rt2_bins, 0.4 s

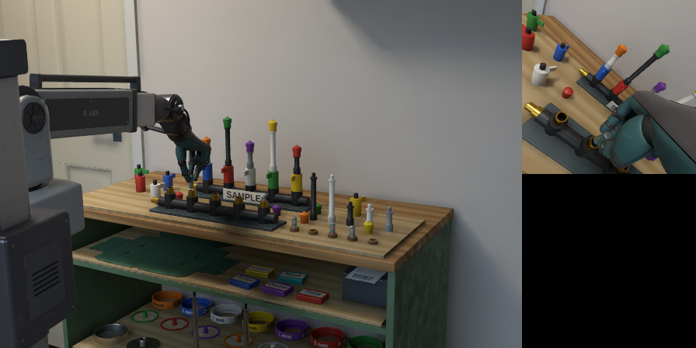R 700 -66 955, 0 -1 -100, 98 -18 0, 5, tips 15 37 122, 23 58 122, 7 56 123, -8 29 64, -17 31 57. Base. Camera -946 -863 1384, 92 33 -23, 34 -94 -1

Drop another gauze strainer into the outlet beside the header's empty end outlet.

0 128 128 126 126 124 128 255 128 128 128 128 128 128 128 128 128 128 128 128 128 128 128 128 128 128
